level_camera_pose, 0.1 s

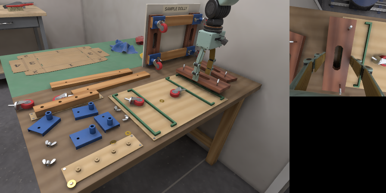R 355 424 922, 3 100 0, -79 2 -61, 99. Base. Camera 1297, 4 54 84, 100 -7 0
R589606480503600500421502439099 B500500500

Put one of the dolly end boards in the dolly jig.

R580607472503600497421501439088
